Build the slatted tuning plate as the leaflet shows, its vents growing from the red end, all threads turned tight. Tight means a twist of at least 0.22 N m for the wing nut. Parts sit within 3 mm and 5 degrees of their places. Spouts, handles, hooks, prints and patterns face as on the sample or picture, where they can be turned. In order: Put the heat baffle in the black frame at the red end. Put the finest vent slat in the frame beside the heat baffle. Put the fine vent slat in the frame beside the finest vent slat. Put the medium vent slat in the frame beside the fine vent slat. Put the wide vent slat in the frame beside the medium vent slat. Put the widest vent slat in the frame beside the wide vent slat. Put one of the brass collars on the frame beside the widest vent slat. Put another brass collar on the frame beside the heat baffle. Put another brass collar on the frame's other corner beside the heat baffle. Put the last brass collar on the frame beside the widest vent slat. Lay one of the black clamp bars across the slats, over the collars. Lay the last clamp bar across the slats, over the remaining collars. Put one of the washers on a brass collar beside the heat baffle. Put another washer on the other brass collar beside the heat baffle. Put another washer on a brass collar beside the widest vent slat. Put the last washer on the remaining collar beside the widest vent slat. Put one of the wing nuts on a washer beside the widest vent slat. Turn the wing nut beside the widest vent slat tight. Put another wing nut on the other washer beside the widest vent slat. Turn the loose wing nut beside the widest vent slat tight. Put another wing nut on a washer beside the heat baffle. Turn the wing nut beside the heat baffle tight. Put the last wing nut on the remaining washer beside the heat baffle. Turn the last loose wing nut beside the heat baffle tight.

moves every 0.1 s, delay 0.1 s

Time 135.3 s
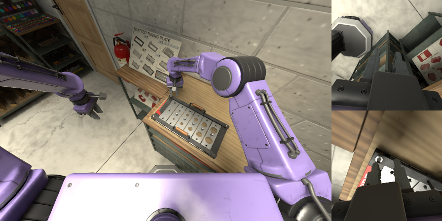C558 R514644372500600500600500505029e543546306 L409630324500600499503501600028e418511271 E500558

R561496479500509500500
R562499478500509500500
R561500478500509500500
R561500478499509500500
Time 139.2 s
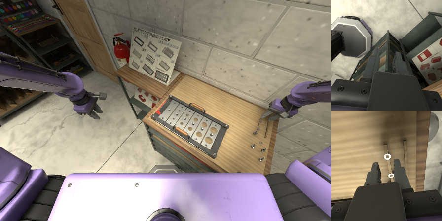C558 R643646328499600500582500443029e608535278 L409630324500600499503501600028e418511271 E500558

R501521500
R500521500
R500518500
R500514500
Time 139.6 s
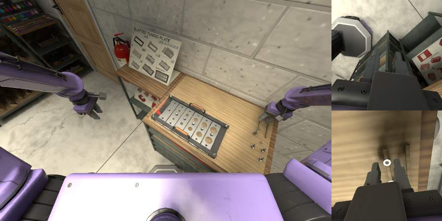C558 R643653328500600499583500444029e609539280 L409630324500600499503501600028e418511271 E500558

R500510500
R500505500501500500500
R500502500
hold
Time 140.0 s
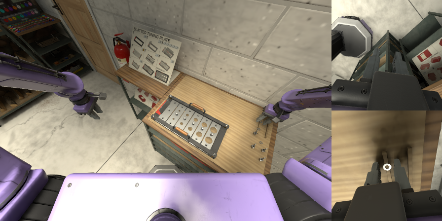C558 R643656328500600500583500444029e609540281 L409630324500600499503501600028e418511271 E500558

hold
hold
R500500500500500500483
hold
hold
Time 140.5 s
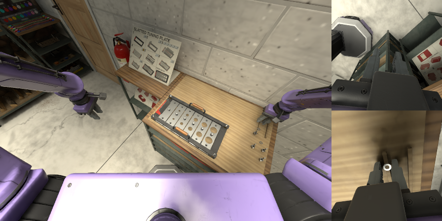C558 R643656328500600500583500444015e609540281 L409630324500600499503501600028e418511271 E500558

hold
R500495500
R500487500500500500495
R497474500e496483491
R492463500e491475487
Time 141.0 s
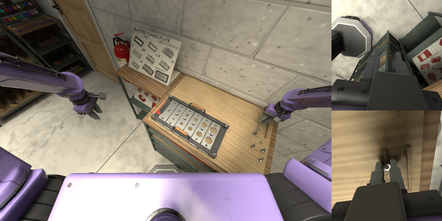C558 R643652328500600501583500444015e609538279 L409630324500600499503501600028e418511271 E500558

R480457500500499500500e484469487
R465460501499498500500e476466490
R449470502499497500500
R439483503499496500500
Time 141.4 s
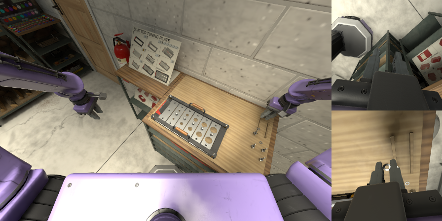C558 R633638329501600501584500445015e601526276 L409630324500600499503501600028e418511272 E500558

R433494503500496500500
R432499503500496501500
R432501503500496501500
R432500503500496501500
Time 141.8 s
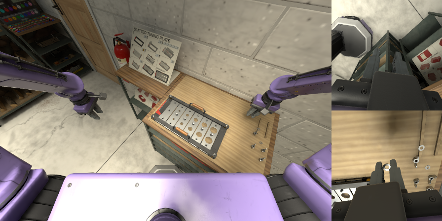C558 R612637330501600501586499449015e592520277 L409630324500600499503501600028e418511271 E500558

R432500503500496501500
R432500502500496501500
R432500503500496501500
R432500503500496501500e467495506
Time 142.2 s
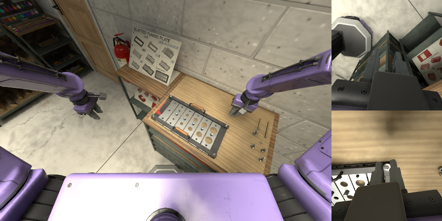C558 R585637331501600501589500454015e576515280 L409630324500600499503501600028e418511271 E500558

R432500503500496501500e467497505
R432500503500495501500e466498505
R432500503500495500500e464500505
R432500503500496500500e464501505
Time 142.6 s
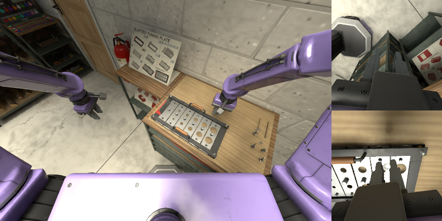C558 R561637332501600500591499459015e563514282 L409630324500600499503501600028e418511271 E500558

R432500503500496501500e464503504
R432500503500496501500e464504503
R432500503500496501500
R432500504500496501500
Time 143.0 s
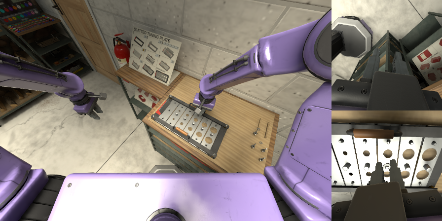C558 R537637332501600500593499463015e550516283 L409630324500600499503501600028e418511271 E500558

R432500503500496501500
R432500503500496501500e475511505
R433500503500496501500e483513509
R433499504500496501500e490516515
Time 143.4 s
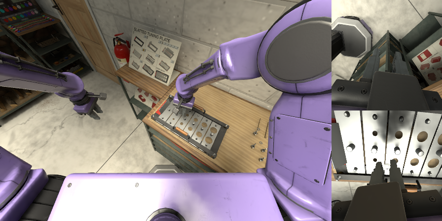C558 R513637333501600500595499468015e539519284 L409630324500600499503501600028e418511272 E500558

R433499504500495501500e490519517
R433500504500496501500e490523519
R437502503500496500500e489526520
R445506503501497500500e489528520
